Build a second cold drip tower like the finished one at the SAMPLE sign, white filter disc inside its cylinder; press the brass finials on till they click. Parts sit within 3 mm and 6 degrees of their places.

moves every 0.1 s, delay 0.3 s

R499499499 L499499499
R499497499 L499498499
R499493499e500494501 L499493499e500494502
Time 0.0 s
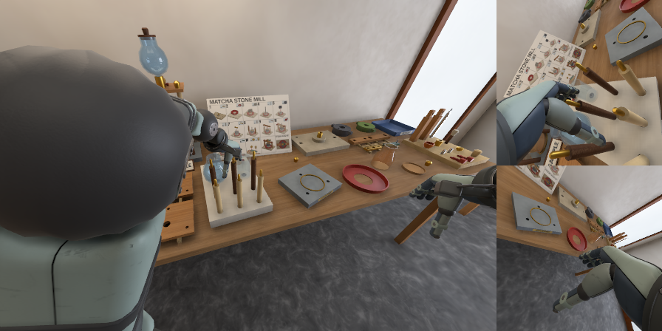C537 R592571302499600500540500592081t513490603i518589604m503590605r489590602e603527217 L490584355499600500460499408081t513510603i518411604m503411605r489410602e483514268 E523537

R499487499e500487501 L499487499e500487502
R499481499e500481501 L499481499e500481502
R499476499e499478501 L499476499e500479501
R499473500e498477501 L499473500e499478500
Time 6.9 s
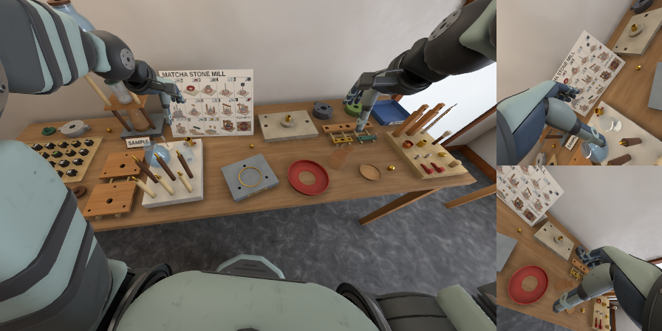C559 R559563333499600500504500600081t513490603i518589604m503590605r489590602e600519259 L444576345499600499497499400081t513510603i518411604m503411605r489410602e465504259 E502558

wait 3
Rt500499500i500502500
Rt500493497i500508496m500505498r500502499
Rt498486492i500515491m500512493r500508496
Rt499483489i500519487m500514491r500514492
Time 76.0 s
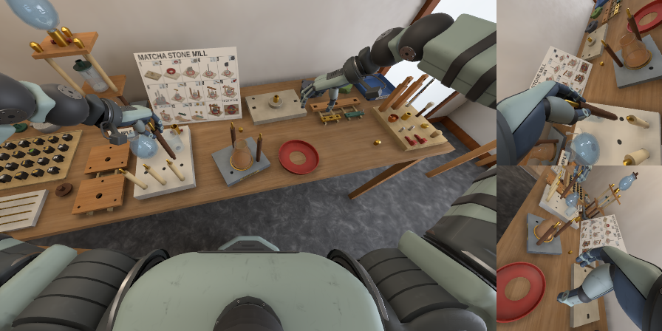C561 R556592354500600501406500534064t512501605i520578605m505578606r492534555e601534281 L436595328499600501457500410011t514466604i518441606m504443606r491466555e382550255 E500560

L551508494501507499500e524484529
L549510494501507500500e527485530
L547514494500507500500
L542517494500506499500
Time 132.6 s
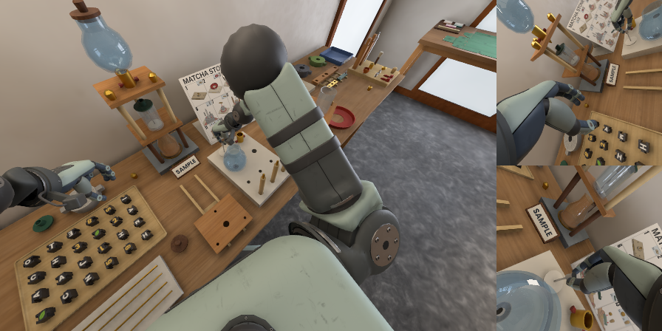C558 R476631361499600500413499549002t512528605i513549606m505537563r492534555e505531308 L416594291500600500515499401040t513487604i520434605m505434605r491466556e392535206 E468557

Rr500500498
Rm500500497r500500498
hold
R501496500m500500497r500500498
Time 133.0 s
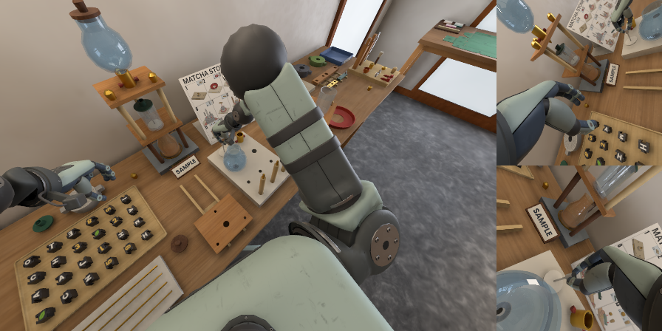C558 R476631361500600500413499549001t513529604i514548605m505537560r492534552e505531308 L416594291500600499515499401040t513487604i520434605m505434605r491466556e392535206 E468557

R501489500
R504481502500502500500m500500498r500501498
R511473508500505500500m500500498r500501498
R519467514500507500500
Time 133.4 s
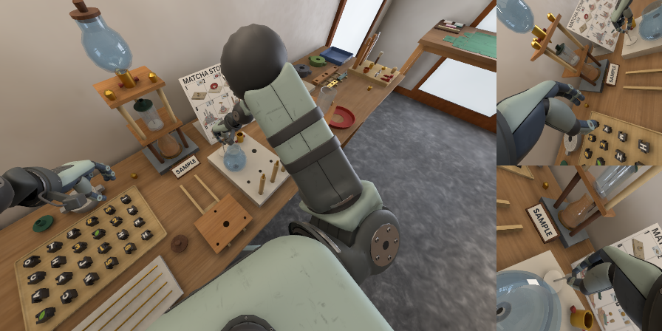C558 R476630361500600500413499549001t513529604i514549605m505537556r492534550e505530307 L416594291500600499515499401040t513487604i520434605m505434605r491466556e392535205 E468557

R527465519500508500500
R534466522500509500500t502511497m500501498r500501499
R538467520500509500500
R540467517499509500500
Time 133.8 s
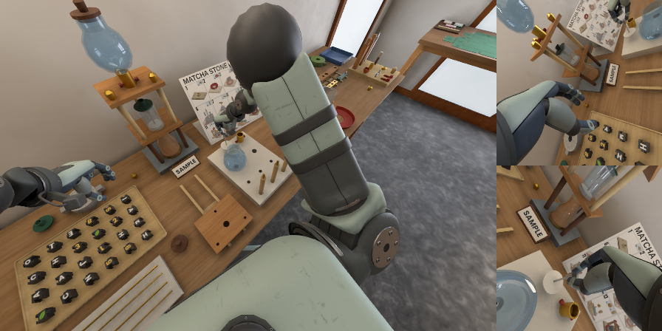C558 R481620364500600500416499554001t513529604i514549605m505537554r492535548e509525305 L416594291500600500515499401040t513487604i520434605m505434605r491466556e393535206 E468557

R541466514500509500500
R541467512500508499500
R542467509500508499500
R542468508500508500500
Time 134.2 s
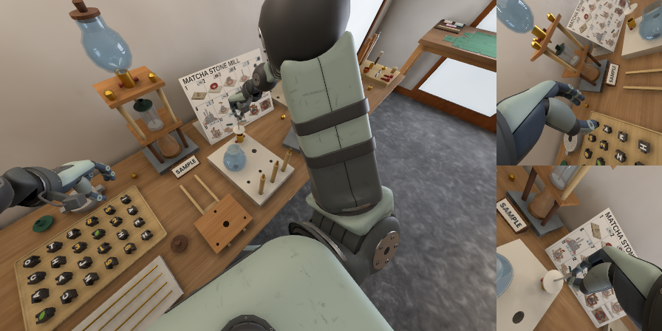C558 R498604374500600500425500566002t513529604i514549605m505538552r492536547e521516303 L416594291500600499515499401040t513487604i520434605m505434605r491466556e392535205 E468557

R543468507500508500500e520491495
R544469506500508500500e520492496
R545469505500507500500
R544471504500507500500
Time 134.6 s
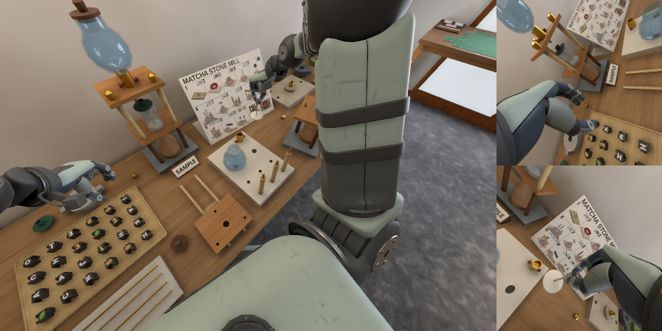C558 R516590378500600500434500575002t513529604i514549605m505538552r492536547e531511300 L416594291500600499515499401040t513487604i520434605m505434605r491466556e392535206 E468557

R545472504500507500500
R546473505500508500500
R548474505500508500500
R548477505500507499500
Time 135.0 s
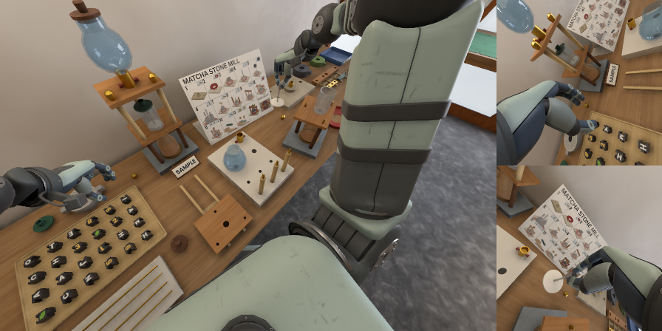C558 R534578381500600500442500582002t513529604i514549605m505538552r492536547e541508298 L416594291500600499515499401040t513487604i520434605m505434605r491466556e392535206 E468557

R549480505500507499500
R549484506500508500500
R547490507500508500500
R540499507500507500500
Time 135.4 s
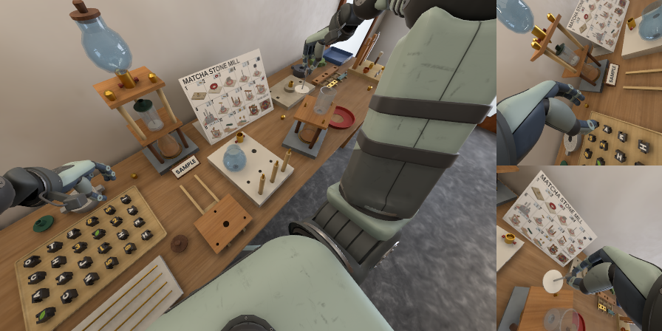C558 R552568383500600499450500587002t513529604i514549605m505538552r492536547e550508297 L416594291500600499515499401040t513487604i520434605m505434605r491466556e392535206 E468557

R530508505500506500500
R518513503501505500500
R508513501
R501510499500501499500
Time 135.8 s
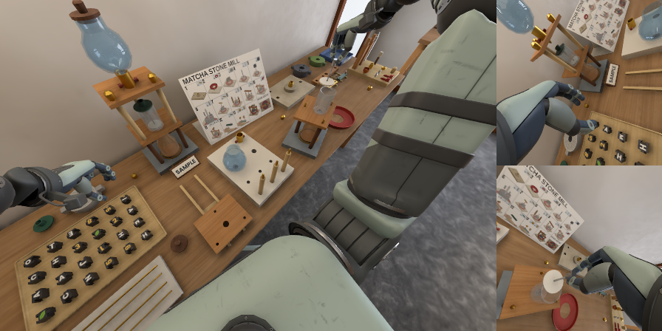C558 R572565386500600499460501592002t513529604i514549605m505538552r492536547e561511300 L416594292500600499515499401040t513487604i520434605m505434605r491466556e392535206 E468557

hold
hold
hold
R500499498
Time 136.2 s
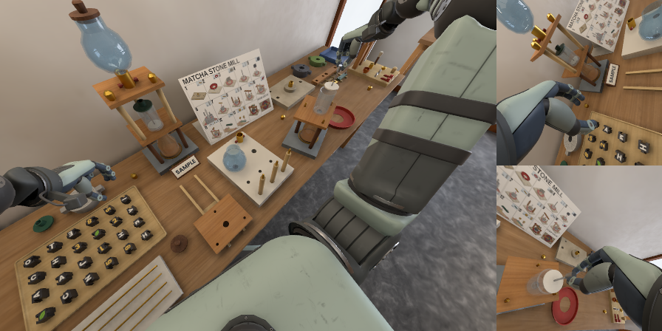C558 R577570387500600499465501594002t513529604i514549605m505538552r492536547e563513302 L416594292500600499515499401040t513487604i520434605m505434605r491466556e392535206 E468557

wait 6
R499501499501500500500
R497503499502499500500
R498505498
R499506498501500500500
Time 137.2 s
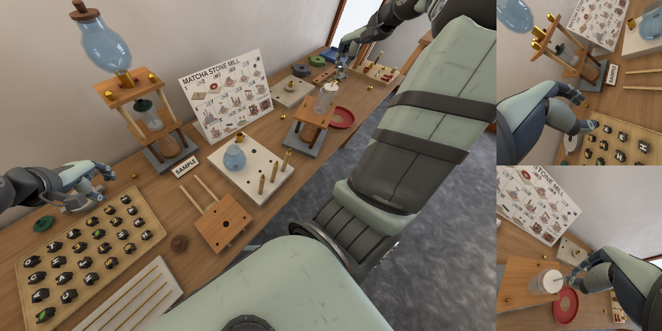C558 R577571387500600499465501594002t513529604i514549605m505538552r492536547e562513302 L416594291500600499515499401040t513487604i520434605m505434605r491466556e392535206 E468557

R500506499
R500507499
R500509499
R500512498
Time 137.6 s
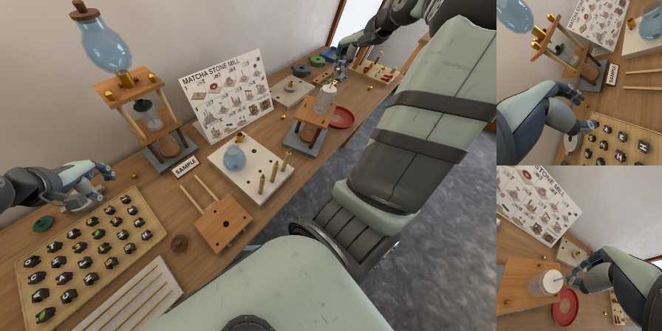C558 R576573387500600501464499593002t513529604i514549605m505538552r492536547e561512302 L416594292500600499515499401040t513487604i520434605m505434605r491466556e392535206 E468557

R500517498
R500521499
R500523499
R500523499
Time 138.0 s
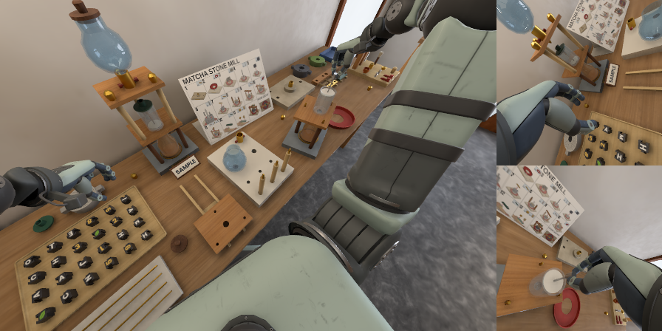C558 R576578387500600501464499593002t513529604i514549605m505538552r492536547e560513304 L416594291500600499515499401040t513487604i520434605m505434605r491466556e392535206 E468557

R500521499t502511496i501490497
R500518499
R499514498
R499511498t502509497i502490497
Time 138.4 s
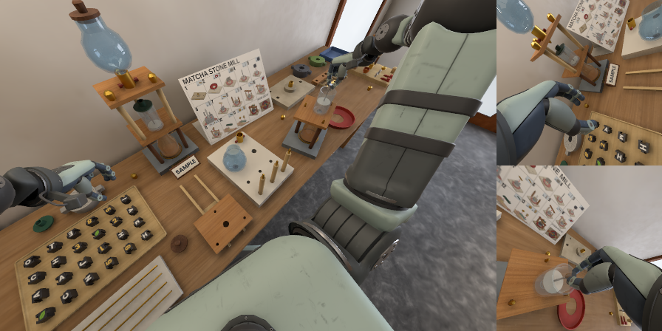C558 R576588387501600501464499593002t513529604i514549605m505538552r492536547e560516307 L416594291500600499515499401040t513487604i520434605m505434605r491466556e392535206 E468557

Rt501504499i501493498m500500501
R500501499t500503499i501495498m500500502r500500501
Rm500499503r500500502
Rr500499502
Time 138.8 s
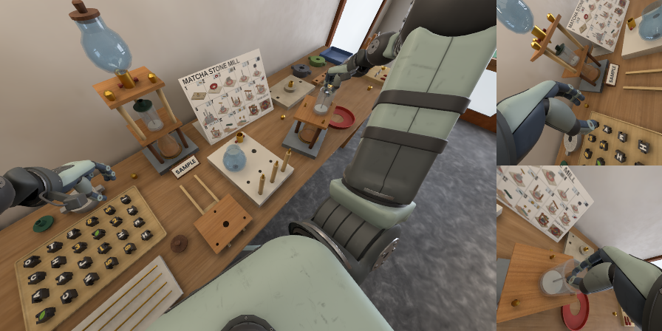C558 R576594387501600501464499593001t515530604i513550606m505538552r492536547e560517309 L416594291500600499515499401040t513487604i520434605m505434605r491466556e392535206 E468557

Rt499505499
hold
hold
hold
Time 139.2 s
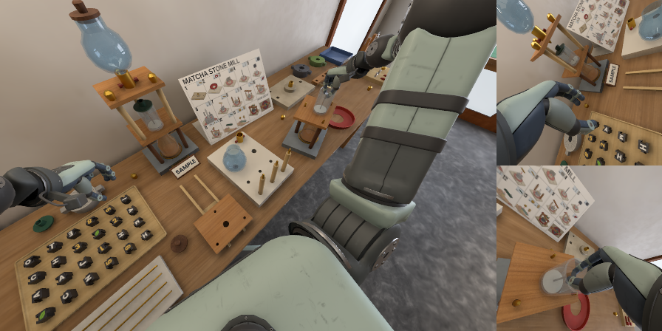C558 R576595388501600501464499593002t515529604i513549605m505537555r492535549e560517309 L416594291500600499515499401040t513487604i520434605m505434605r491466556e392535206 E468557

hold
R499498498
R498498498
hold
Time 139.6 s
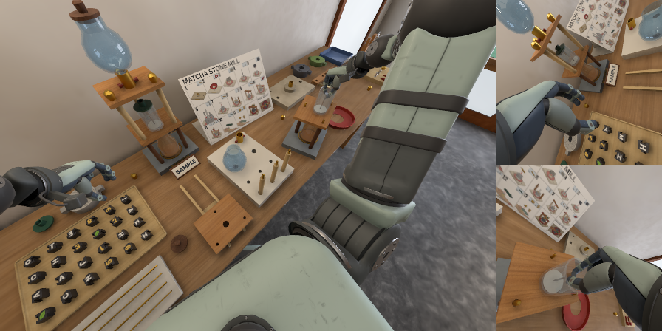C558 R576595388501600501464499593002t514529604i513550605m505537555r492535549e560517309 L416594291500600499515499401040t513487604i520434605m505434605r491466556e392535206 E468557

hold
hold
Rt500503499i500498499 L493503498500499500500t500501500i500499500m500499500
R500498499t501500500i500499500 L485507498500498500500
R500497499t500499500i500501500 L475511497500496500500
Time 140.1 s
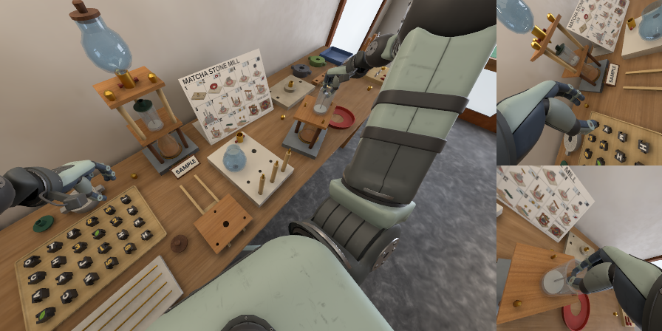C558 R576594387501600501464499593002t514529604i513550605m505537555r492535549e560517309 L416594291500600499515499401040t513487604i520434605m505434605r491466556e392535206 E468557

R500496499t500499500 L466515496501493500500e491518493
R500496498t500499500i500501500 L459518495501491500500e490521492
R499495498t500499500i500502500 L454520495500489500500e492519493
R499492498t500497500i500504500 L452521495500488501500
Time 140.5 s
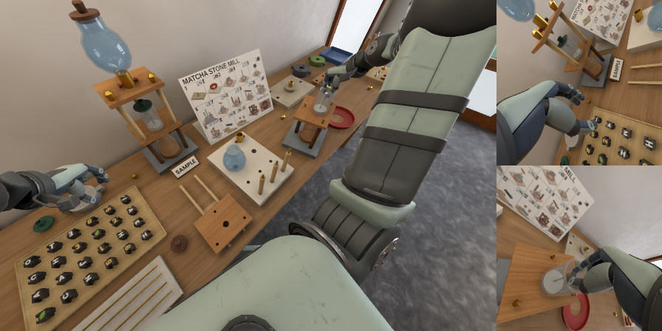C558 R576594388501600501464499593004t514528605i513551605m505537555r492535549e560517308 L406598291500600500521500402042t513488604i520434605m505433605r491466556e389540203 E468557

R500488498t499496500m500500502r500499502 L453522495500487501500
R496481494500497500500i499502500m500500504r500499504 L453521496500486500500
R491475487500494500500i499501500m500500504r500499505 L453520496500486500500
R481473477500490500500m500500504e488486483 L452520495501485501500
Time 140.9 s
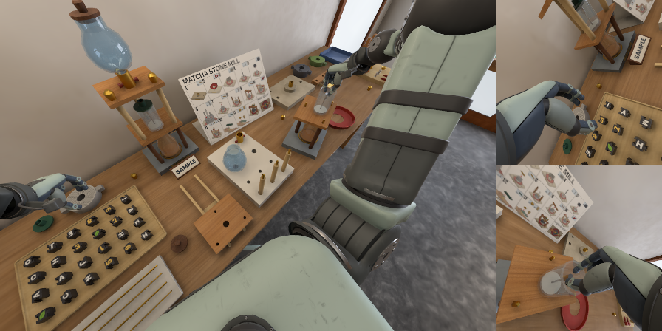C558 R576591387501600501464499593008t514525605i513554605m505537556r492535550e560516307 L386608289500600500538500407042t513488604i520434605m505433605r491466556e386547200 E468557

R473475467500488500500t499500500m500499503e476485484 L452520495501485501500
R468479462499486500500m500500502r500500501e468487486 L452520496500485500500
R465483460499485500500m500500502r500500501e467490487 L452520497500485500500
R465487459499483501500e470492485 L452520497500485501500
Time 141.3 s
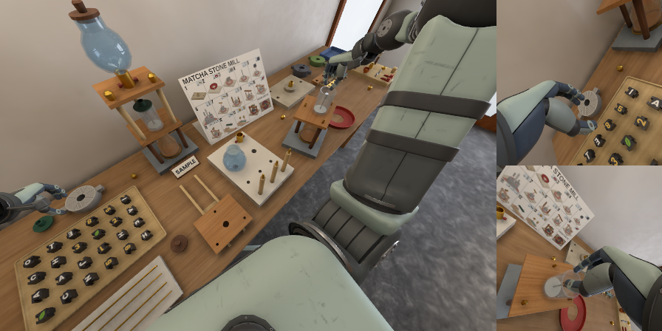C558 R568580379500600502452499588010t513523605i513555605m505536561r492534554e554510300 L365616288500600500557500418042t513488604i520434605m505433605r491466556e384552201 E468557

R466488458499483501500e476492481 L453519496500485501500
R468488459499483501500e482491476 L454520496501485501500
R469489461499484500500e487490472 L456522496501486501500
R473490466499488500500e488492474 L459525496500488501500
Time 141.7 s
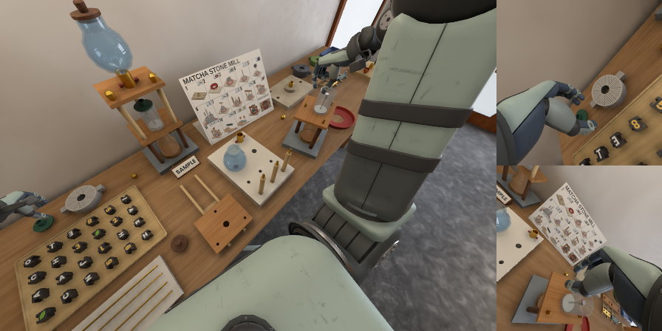C558 R555574364500600501435499576010t513523605i513555605m505536562r492534555e544507295 L347624287500600499572500430042t513488604i520434605m505433605r491466556e384554205 E468557

R479491473499491500500e488495480 L463526497500491500500
R486494481500494501500 L470524498500493500500
R492496488500497501500 L477520499500495501500
R497498494 L485514499500497501500
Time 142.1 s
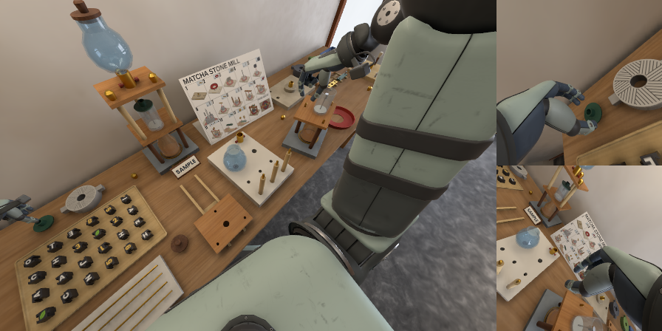C558 R542570349500600501421499562010t513523605i513555605m505536562r492534555e537503284 L328635286500600500584500445042t513488604i520434605m505433605r491466556e383559216 E468557

L492508499
L497503499
hold
hold
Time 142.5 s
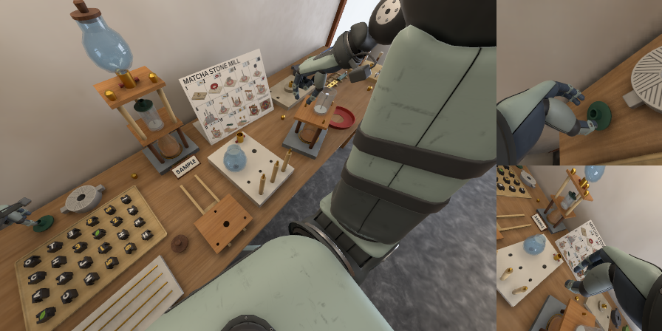C558 R538568344499600501419499558010t513523605i513555605m505536562r492534555e534502278 L319644285500600500587500451042t513488604i520434605m505433605r491466556e384567225 E468557

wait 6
R503500500
hold
hold
hold
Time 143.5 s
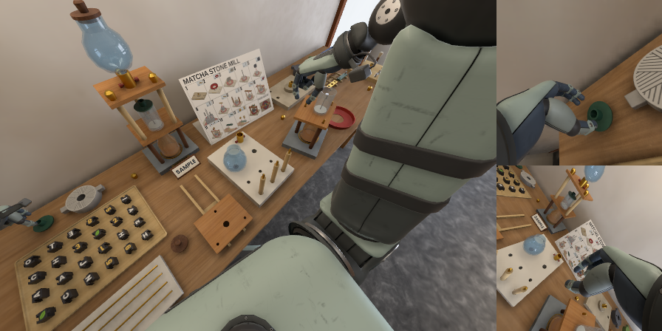C558 R539568344499600501419499558010t513523605i513555605m505536562r492534555e535502279 L319644285500600500587500451042t513488604i520434605m505433605r491466556e384568225 E468557

R501500499 L501505499500499500500
L501511498
L501514498
L501513499
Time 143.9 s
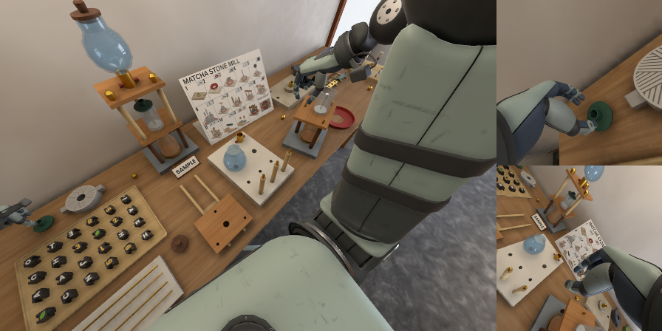C558 R539568344499600501419499558010t513523605i513555605m505536562r492534555e535502279 L318644285500600500587500451042t513488604i520434605m505433605r491466556e384568226 E468557

L501511499
L501508500
L501504499
hold
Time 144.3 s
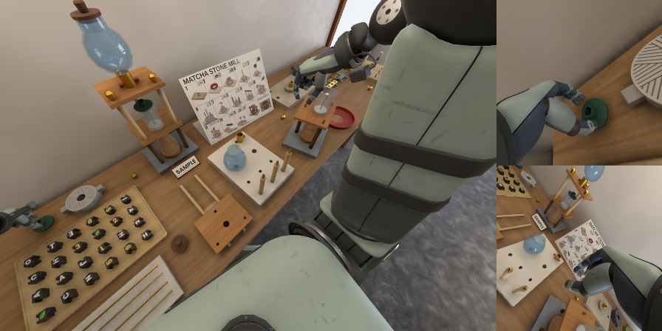C558 R539568344499600501419499558010t513523605i513555605m505536562r492534555e535502279 L319651285500600500587500451042t513488604i520434605m505433605r491466556e384572227 E468557

hold
hold
Lt500498500i500502500m500502500
Lt500495500i500505500m500505500
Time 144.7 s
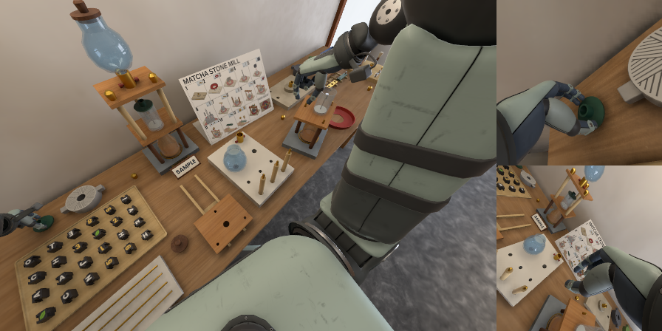C558 R539568344499600501419499558010t513523605i513555605m505536562r492534555e535502279 L318652285500600500587500451042t513488604i520434605m505433605r491466556e384573227 E468557

hold
Lt500495500i500505500m500505500
Lt500496500i500505500m500505500
Lt500496500i500505500m500505500
Lt500496500i500505500m500505500
Lt500496500i500505500m500505500
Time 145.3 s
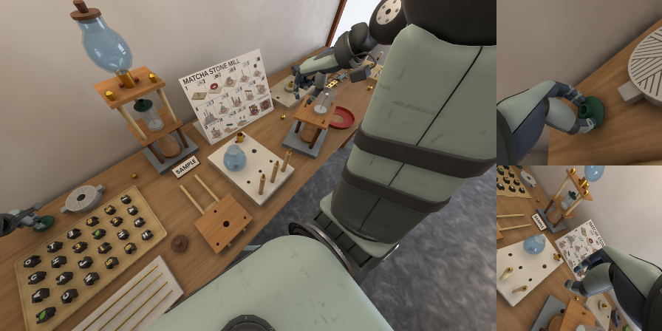C558 R539568344499600501419499558010t513523605i513555605m505536562r492534555e535502279 L318652285500600500587500451031t513483604i520439605m505439605r491466556e384573227 E468557

Lt500496500i500505500m500505500
Lt500496500i500505500m500505500
Lt500495500i500505500m500505500
Lt500501500i500500499m500505500
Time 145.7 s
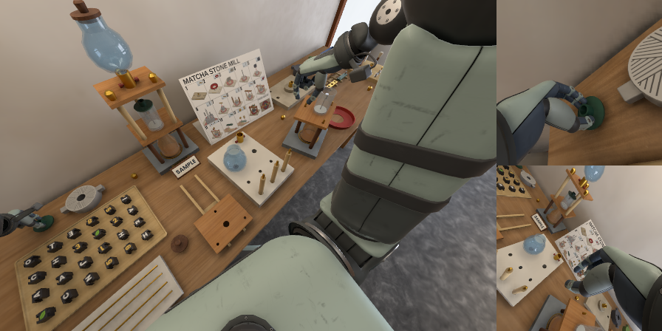C558 R539568344499600501419499558010t513523605i513555605m505536562r492534555e535502279 L318652285500600500587500451022t513479605i520445605m505444605r491466556e384573227 E468557

Lt500496499i500502499m500501499
Lt500491498i499504499m500502499r500500498
Lt501487497i499505499m500502498
Lt501490497i499504499r500500497
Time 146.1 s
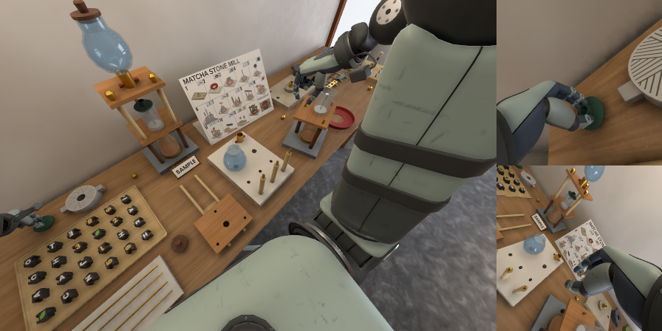C558 R539568344499600501419499558010t513523605i513555605m505536562r492534555e535502279 L318652285500600500587500451017t513478605i520448606m505449606r491466556e384572227 E468557

Li499505498m500504498
Lr500500498
Lr500500498
Lr500500498
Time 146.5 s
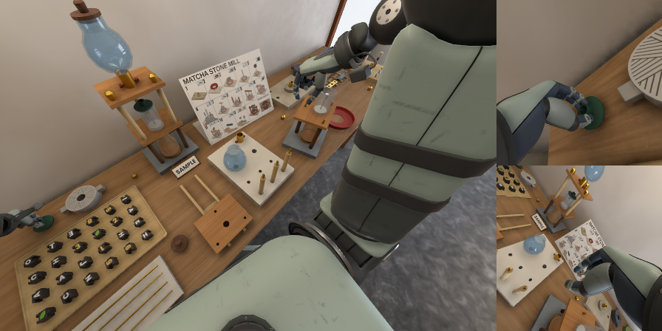C558 R539568344499600501419499558010t513523605i513555605m505536562r492534555e535502279 L318652285500600500587500451016t513476604i520447605m505448605r491466553e384573227 E468557

Lt501490498i499506499r500500498
L502497499r500500498
L502491499m500505499r500499498
L502483499500501501500m500505498r500499498
L507472500500504501500t501489497r500499498
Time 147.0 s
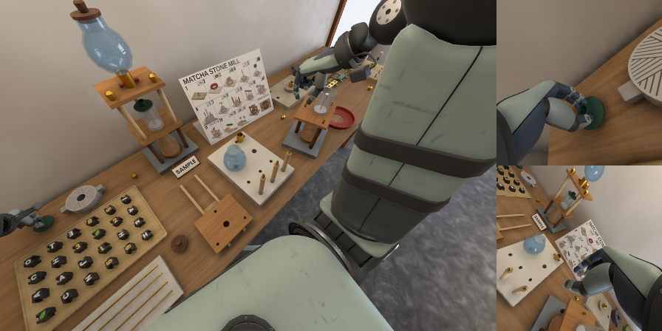C558 R539568344499600501419499558010t513523605i513555605m505536562r492534555e535502279 L318652285500600500587500451015t513476604i520448605m505449605r491466551e384573227 E468557

R502500499 L514464501500508500500r500499498
L525459501500511500500e498475474
L535460502500513499500r500499499e499477471
L541463504500514499500t500488497i499507498e500482473
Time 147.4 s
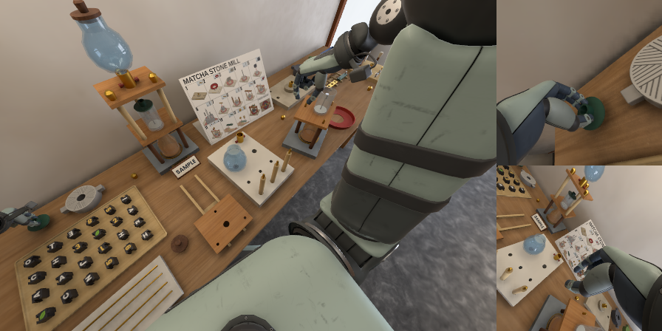C558 R539568344499600500419499558010t513523605i513555605m505536562r492534555e535502279 L320644285499600500585501448015t513476605i520448606m505449605r491465548e384565222 E468557

L544467505500515500500e502482477
L545470505500515500500e503484480
L546472506500515500500e503488484
L547473506500515499500e503490487
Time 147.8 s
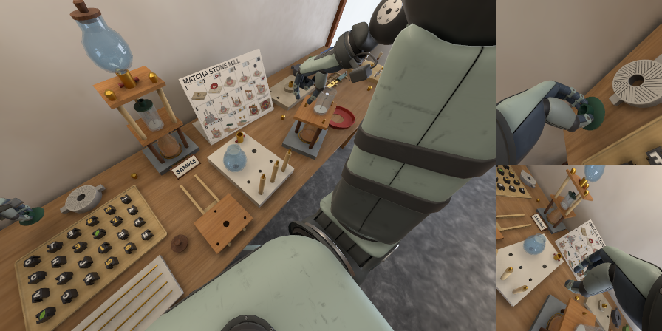C558 R539568344499600501419499558010t513523605i513555605m505536562r492534555e535502279 L332629286500600500575500434015t513476605i520448606m505449605r491464547e383558212 E468557

L548473506500515499500e503490491
L548473507500516500500e503491494
L548473508500516500500e504489497
L547474507499516500500
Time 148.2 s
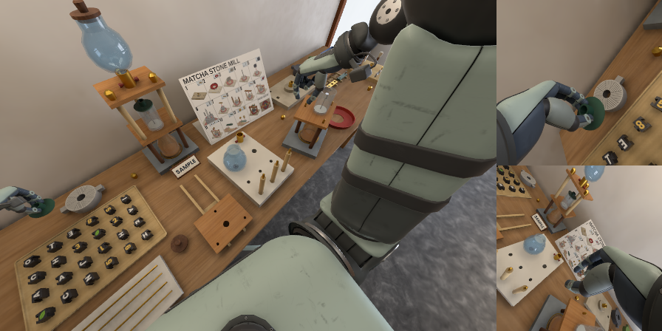C558 R539568344499600500419499558010t513523605i513555605m505536562r492534555e535502279 L352617289499600500559501419015t513476605i520448606m505449605r491464547e385552204 E468557

L547474508499517500500
L547474508500517500500
L547472508500517499500
L547472508500517499500t502488497
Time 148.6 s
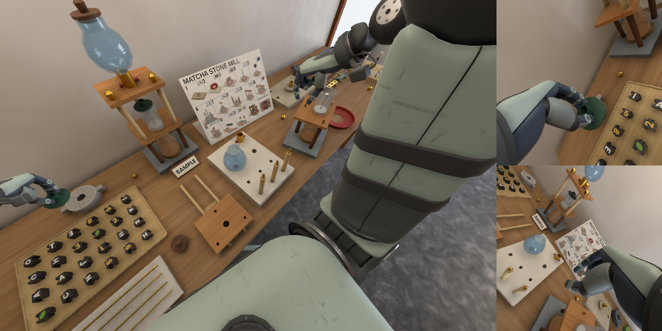C558 R539568344499600500419499558010t513523605i513555605m505536562r492534555e535502279 L372606292499600500538500408015t513476605i520448606m505449605r491464547e386547201 E468557

L546473509500517500500
L546473509500517500500
L546472508500517500500e508485513
L547472508500516500500
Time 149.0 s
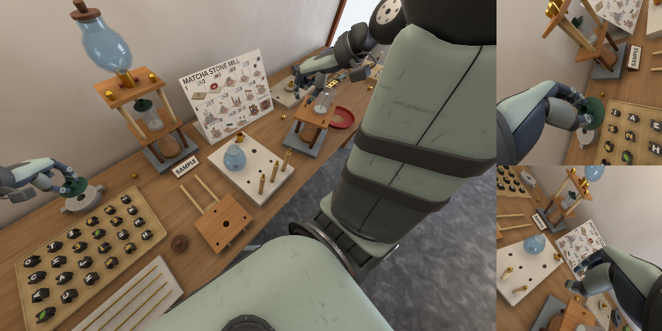C558 R539568344499600501419499558010t513523605i513555605m505536562r492534555e534502279 L394594296499600500510500401015t513476605i520448606m505449605r491464547e390539204 E468557

L546473508500515500500
L545473508500514500500
L542474507500512499500
L536478505500510499500
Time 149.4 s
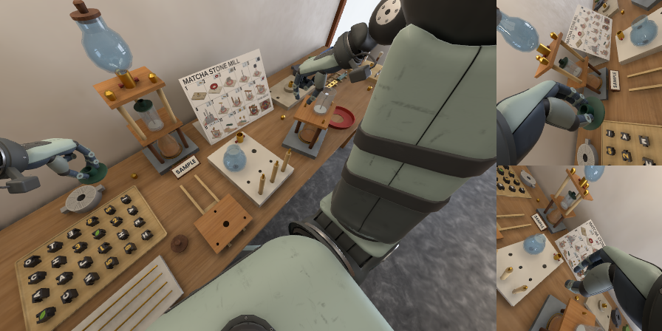C558 R539568344499600501419499558010t513523605i513555605m505536562r492534555e534502279 L411584299499600500489499401015t513476605i520448606m505449605r491464547e393534208 E468557

L529482504500507500500
L520488503500504500500
L513492501501503500500
L507495500
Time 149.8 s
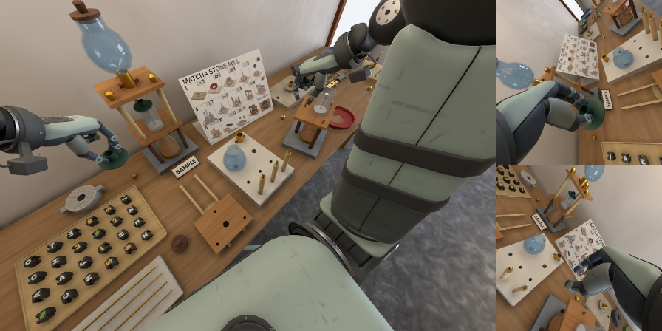C558 R539569344499600500419499558010t513523605i513555605m505536562r492534555e534502279 L429573303499600499471499404015t513476605i520448606m505449605r491464547e399526214 E468557

hold
hold
hold
hold
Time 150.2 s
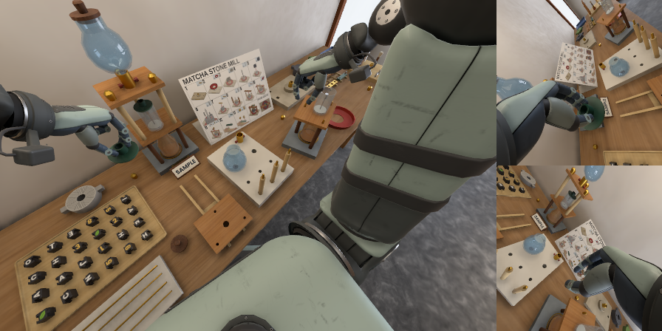C558 R539569344499600500419499558010t513523605i513555605m505536562r492534555e534502279 L435570304499600500466500406015t513476605i520448606m505449605r491464547e401523216 E468557

hold
L499500498
hold
hold
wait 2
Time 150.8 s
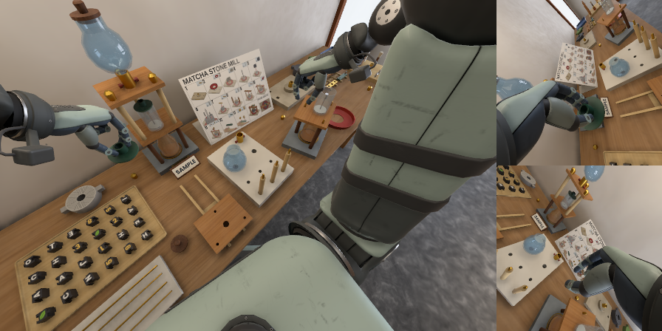C558 R539569344499600500419499558010t513523605i513555605m505536562r492534555e534502279 L435570304499600500466500406015t513476605i520448606m505449605r491464547e401524216 E468557

B500497501
B499492502
B498486504
B497480506
B496474508
B496469510
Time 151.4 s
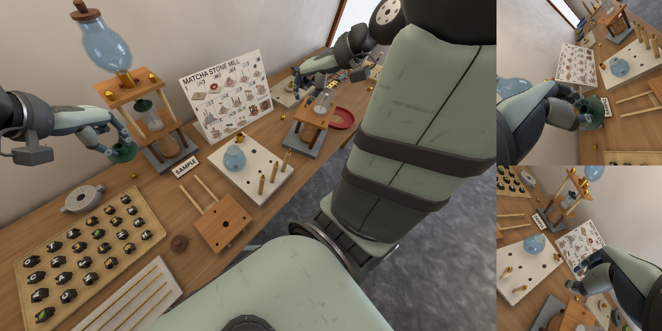C557 R539568344499600501419499558010t513523605i513555605m505536562r492534555e535502279 L435570304499600500466500406015t513476605i520448606m505449605r491464547e402524217 E468557

B495464511
B495459513
B494454514
B493451516
